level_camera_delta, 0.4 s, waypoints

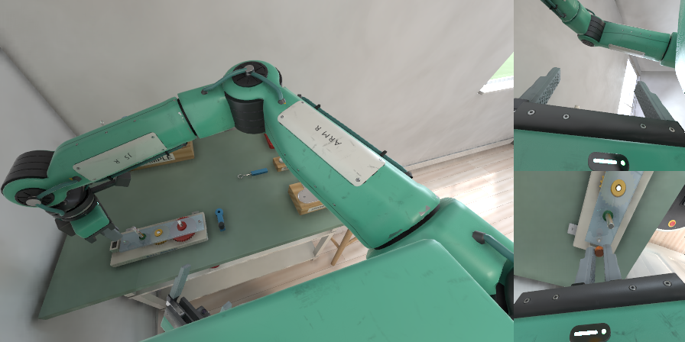R -346 451 203, 0 100 1, 73 0 -69, 13. L -106 449 84, 36 -70 61, 80 -11 -59, 110. Base. Head -17 48. Camera 546, 0 74 67, 100 0 0

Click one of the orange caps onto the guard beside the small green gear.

R498529500500500500488 L501500500500500500500 B500500500 E501500
